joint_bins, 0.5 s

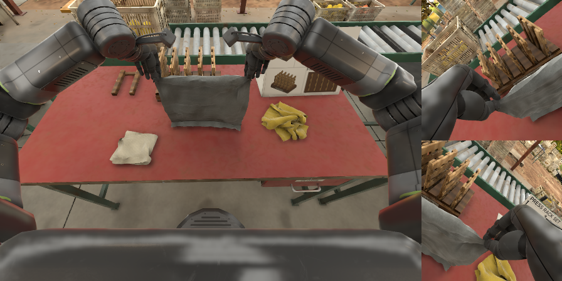R joints 80 37 -67 109 49 -91 62, 521 -123 1084, 8 0 -100, 100 2 8, 0, tips 16 45 124, 22 54 127, 2 47 125, -12 47 122, -27 49 109. L joints 78 44 -63 113 50 -90 60, 513 175 1085, 8 0 -100, -100 -2 -8, 0, tips 16 -42 124, 22 -54 126, 4 -48 124, -13 -47 122, -27 -49 109. Torso joints 338. Base. Head 0 57. Camera 68 0 1415, 53 0 -85, 0 -100 0

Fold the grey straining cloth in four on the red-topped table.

114 141 119 163 122 124 151 0 128 128 128 128 128 128 128 128 128 128 128 128 128 128 128 110 140 124 161 121 123 149 0 128 128 128 128 128 128 128 128 128 128 128 128 128 128 128 127 128 128 128 128 128
